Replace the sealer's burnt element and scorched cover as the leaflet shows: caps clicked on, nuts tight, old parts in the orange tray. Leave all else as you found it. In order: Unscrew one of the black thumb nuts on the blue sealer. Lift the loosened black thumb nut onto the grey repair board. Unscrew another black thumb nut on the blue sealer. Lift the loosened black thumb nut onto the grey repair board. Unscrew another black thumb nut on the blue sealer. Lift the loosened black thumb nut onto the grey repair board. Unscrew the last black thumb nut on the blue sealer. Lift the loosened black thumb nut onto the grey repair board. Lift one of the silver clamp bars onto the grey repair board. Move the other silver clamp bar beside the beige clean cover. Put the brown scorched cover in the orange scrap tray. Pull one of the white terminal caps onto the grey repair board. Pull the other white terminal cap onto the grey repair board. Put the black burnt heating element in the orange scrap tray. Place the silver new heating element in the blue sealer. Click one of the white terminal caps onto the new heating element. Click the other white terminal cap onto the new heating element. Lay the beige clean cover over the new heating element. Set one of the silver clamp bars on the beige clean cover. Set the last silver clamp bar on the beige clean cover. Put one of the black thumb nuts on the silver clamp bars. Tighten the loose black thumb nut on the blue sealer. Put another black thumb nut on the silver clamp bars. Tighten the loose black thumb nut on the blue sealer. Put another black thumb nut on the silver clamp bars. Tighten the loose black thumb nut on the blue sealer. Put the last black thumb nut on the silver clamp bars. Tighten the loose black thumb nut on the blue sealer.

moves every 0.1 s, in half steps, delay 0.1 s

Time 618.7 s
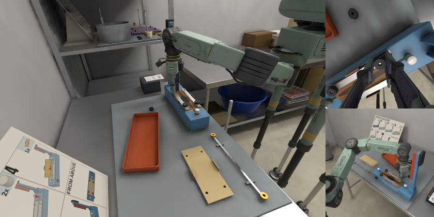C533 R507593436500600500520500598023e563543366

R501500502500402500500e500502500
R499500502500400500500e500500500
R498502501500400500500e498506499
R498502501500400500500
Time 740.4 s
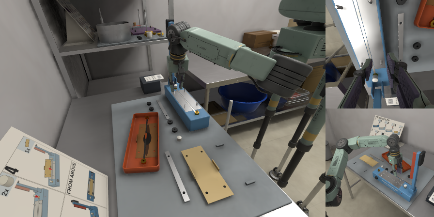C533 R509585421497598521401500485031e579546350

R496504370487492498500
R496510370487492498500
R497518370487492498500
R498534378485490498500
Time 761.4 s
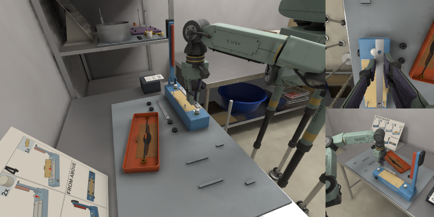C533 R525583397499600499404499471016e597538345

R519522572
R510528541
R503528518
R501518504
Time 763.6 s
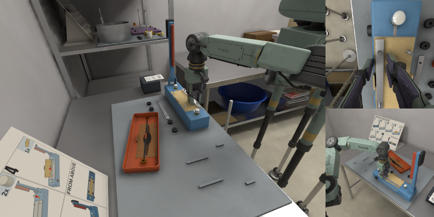C533 R529596413500600500404500471029e591540347

R450456506e464488525
R415468508e436496537
R391486511
R383504513
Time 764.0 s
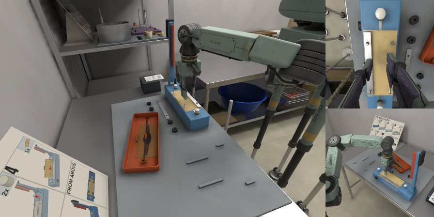C533 R516587414500600500404500471029e579538355

R395532512
R415558510
R447580505
R476588503
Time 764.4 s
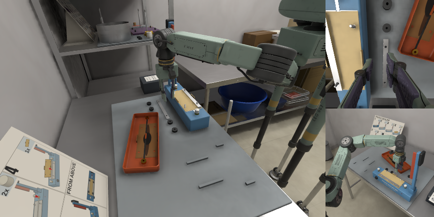C533 R497593417501600500404501471029e568541362

R494574500
R500552500
R500526500
hold
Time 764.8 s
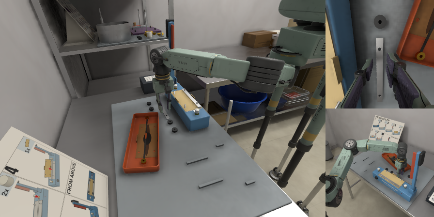C533 R494608417500600500404500471029e565548361

hold
hold
hold
R502512499
R502524499500498500500e498518494
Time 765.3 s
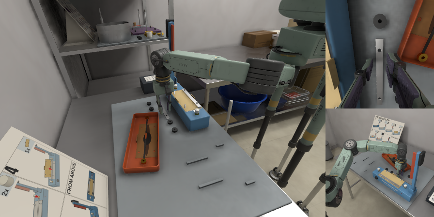C533 R494609417500600500404500471029e565548361

R500520500
R500510500
hold
hold
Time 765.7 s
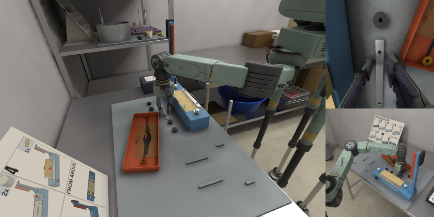C533 R494613417500600500405500470029e565551360

R500500500500500500472
hold
hold
hold
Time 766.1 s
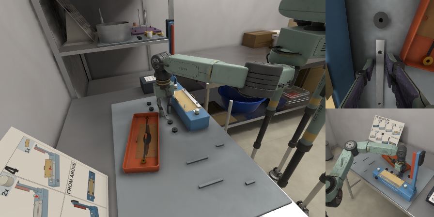C533 R494613417500600500405500470022e565551360

hold
hold
hold
hold
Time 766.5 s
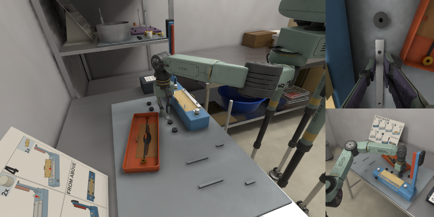C533 R494613417500600500405500470016e565551360

hold
hold
R500478500
R502452499
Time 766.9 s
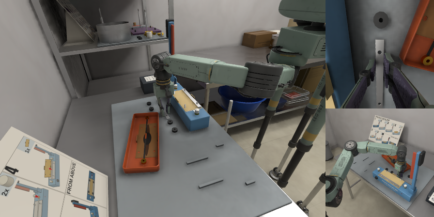C533 R494611417500600500405500470016e565550360

R505420496
R513402494
R528404490
R545422483
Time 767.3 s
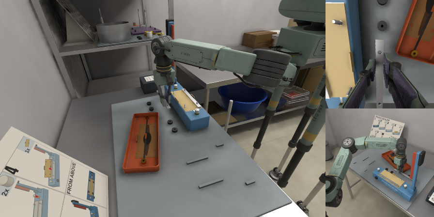C533 R496595416499600500405499470016e567543361

R564450475
R575480472
R567500474e553502462
R550508479
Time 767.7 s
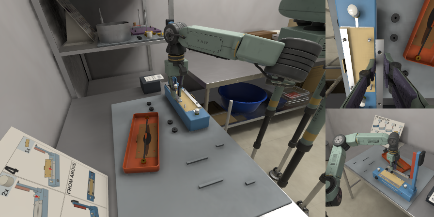C533 R510586411499600500405499470016e579537355

R530516487
R513518494
R504514499499502498500
hold
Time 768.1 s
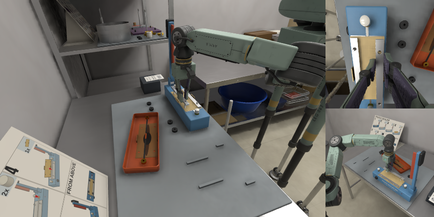C533 R515589409500600500404500471016e584538351

hold
hold
R500510500
R499520502
R499530502
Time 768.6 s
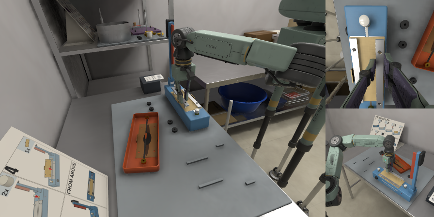C533 R516591409500600499404500471016e584539351

R500530500
R502520499
hold
R500502500
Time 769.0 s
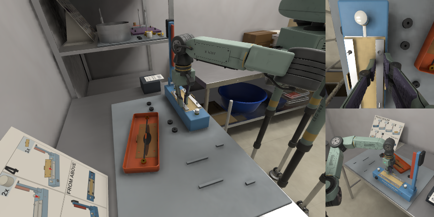C533 R515596409500600500404500471016e584541350

hold
R500502500500500500513
hold
R500500500
hold
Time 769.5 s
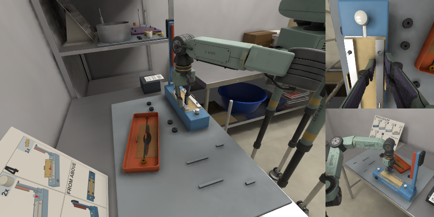C533 R515596409500600500404500471023e584541350

hold
hold
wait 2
R497480497500500500508
R495462489
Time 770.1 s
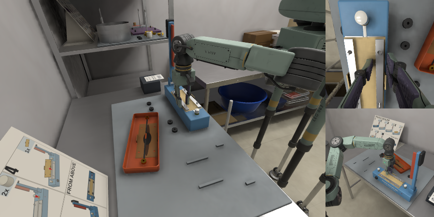C533 R515595409500600500404500471029e584541350

R484458467500498500500
R474468441
R462486419500498500500
R460506412500498500500e502524487
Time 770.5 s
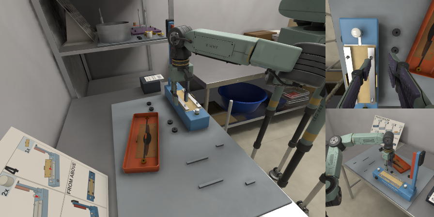C533 R510587397500600500405500470037e586539350

R466534425500498500500
R473560443500498500500
R485572469
R494574485498498501500
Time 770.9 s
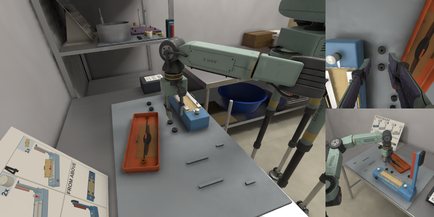C533 R504596385501600501405501469037e585545347

R499560496
R500538500
R501520502
hold
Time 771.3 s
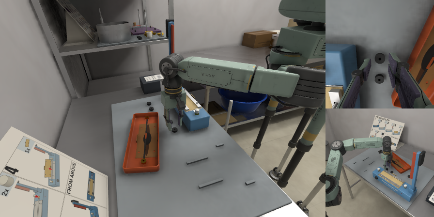C533 R504607384501600500405501468037e585550346

R500500500
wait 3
R499508498
R501518496
R501524498
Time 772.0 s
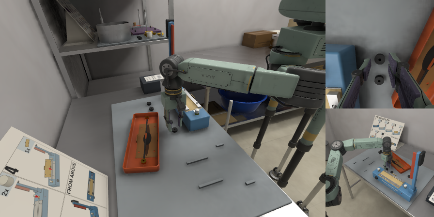C533 R504608384500600500405500468037e585551345

R500522500
R500514500
R500506500
hold
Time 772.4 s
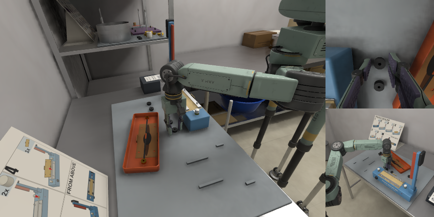C533 R504612384500600500405500468037e585553345

hold
R500500500501500502464
hold
R500500500500500500500
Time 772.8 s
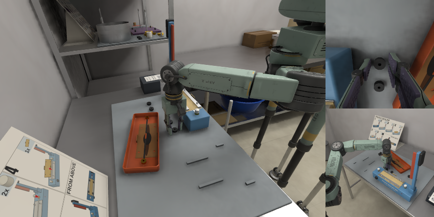C533 R504612384500600500405500468036e586553344

hold
hold
hold
hold
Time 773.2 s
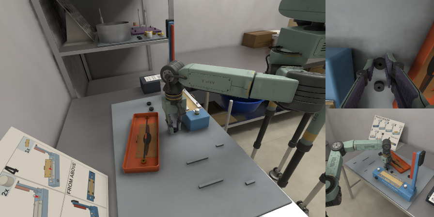C533 R504612384500600500405500468023e586553344

hold
hold
hold
hold
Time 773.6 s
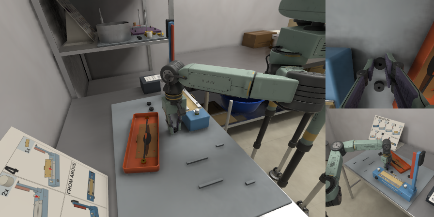C533 R504612384500600500405500468023e586553344

hold
R500474500
R502444501
R511410509
R525392522
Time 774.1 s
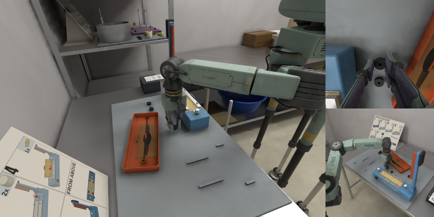C533 R504607384500600500405500468023e586550345

R547402540500502500500e521454508
R567428558
R581462572
R587486579
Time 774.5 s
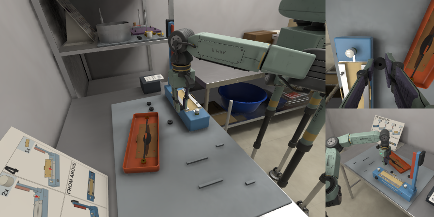C533 R513587392499600500405499469023e591540347

R575504566501502498500
R558512550
R536520529
R514522513
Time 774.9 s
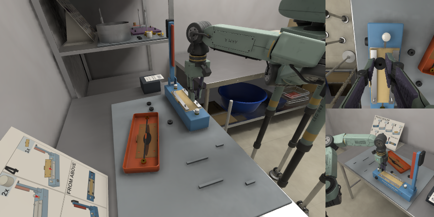C533 R529586406499600499405499470022e597536346

R504518505
hold
hold
hold
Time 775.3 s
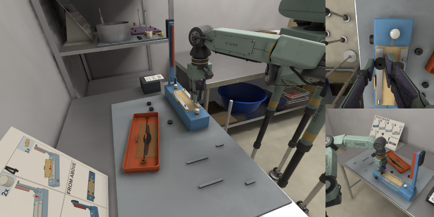C533 R531589407500600500405500470022e597537346

R502506499
R502514499
R502518499e496514495
R500518500
R500512500
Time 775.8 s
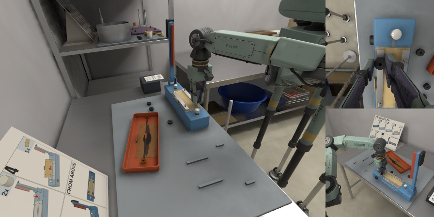C533 R531592407500600500405500470022e597539345

hold
hold
R500504500499544498500
R500504500499588498500
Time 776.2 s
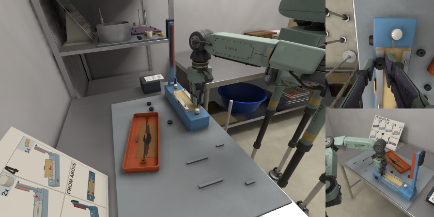C533 R531593407499600500405499470022e596539345

R500504500500608500500
R500504500500612500500e478554490
R500504500499610498500e484530496
R501504502499610498500e493514498
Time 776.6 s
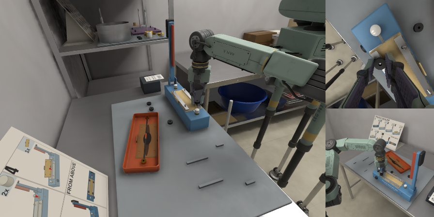C533 R531593407499600500413500548022e592549343

R501504502500608500500e498502501
R501504502499612498500e498504499
R501504502499612498500e498500501
R501504502500610500500e498502501
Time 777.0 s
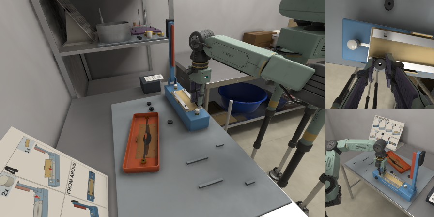C533 R531593407500600500464500593022e592550342

R501504502500610500500e500500500
R501504502499610498500e496502501
R501504504499610498500e497496503
R503504503500610500500e498502501
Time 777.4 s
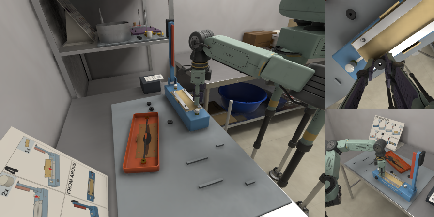C533 R531593407500600500542500591022e592550343

R503504503500612500500e502498499
R503504503500610500500e498502501
R503504503500610500500e500500500
R503502503500610500500e498502501
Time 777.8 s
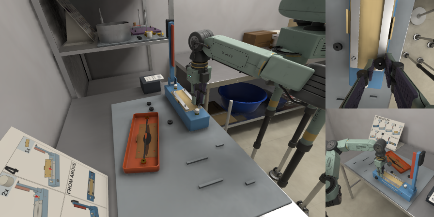C533 R531593407500600500595500533022e592550343

R502502501500610500500e502500499
R504502501500612500500e498504501
R504502501500612500500e502498499
R504502501500608500500e501504498
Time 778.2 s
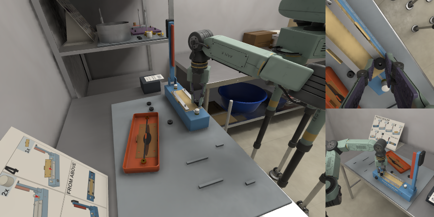C533 R531593407500600500589500454022e592550343

R504502501500608500500e502500499
R504502501500610500500e502502499
R504502501500610500500e504498499
R502502499500612500500e502500499
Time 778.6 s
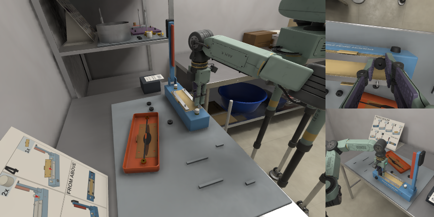C533 R531593407500600500530500405022e592550343

R502502499500612500500
R502502499500604500500
R502502499500566500500
hold
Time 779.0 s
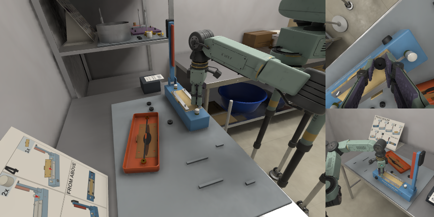C533 R531593407500600500453500412022e590554342

hold
hold
R502502499500458500512
R502502499499414498500
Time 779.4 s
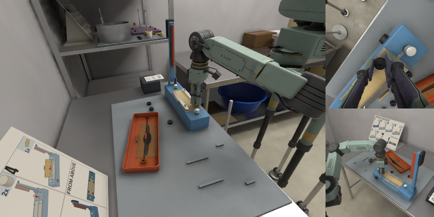C533 R531593407500600500444500417022e590555342

R502502499499398498500e522452504
R500500500500394500500
R500498500501394502500
R500500500500394500500
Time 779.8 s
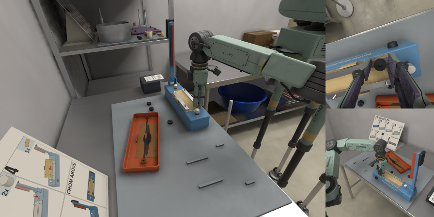C533 R531593407500600500509500400035e593546343

R500500500500396500500e507482504
R500500500500396500500e502496501
R500500500500396500500e499506498
R500500500500396500500e502498499
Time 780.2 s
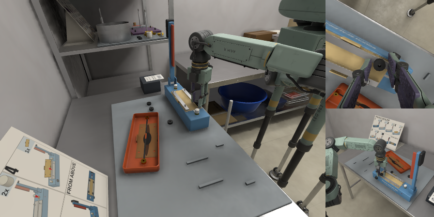C533 R531593407500600500577500436035e595541344

R500500500501394502500e500500500
R500500500500394500500e504494501
R500500500500396500500e500500500
R500500500500394500500e497508497
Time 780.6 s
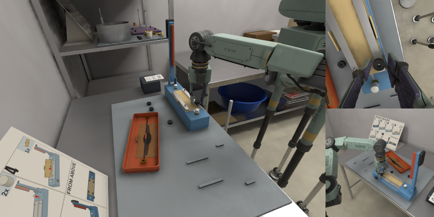C533 R531593407500600500600500508035e596541344

R500500500500394500500e499504498
R500502500500396500500e500500500
R500500500500394500500e502496501
R500500500500396500500e502500499
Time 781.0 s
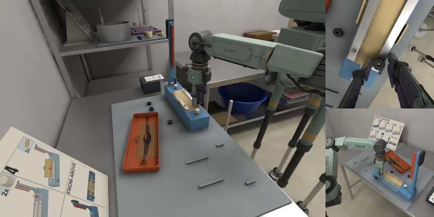C533 R531594407500600500565500576035e595542344

R500500500500394500500e502498499
R500500500500394500500e497508497
R500500500500396500500e502498499
R500502500500396500500e500502500
